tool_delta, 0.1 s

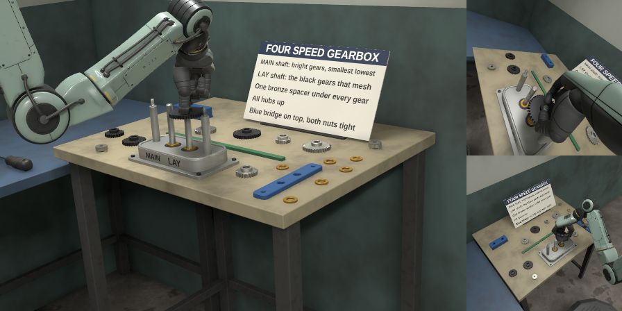R -128 371 1424, -12 99 1, 9 0 100, 9, tips 22 37 128, 23 76 131, 8 54 76, -13 51 67. Base. Camera 494, -2 32 95, 100 6 0

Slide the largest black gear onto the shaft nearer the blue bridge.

R497500525500500498491t501514493i503485491m500500500r500500500 B500500500
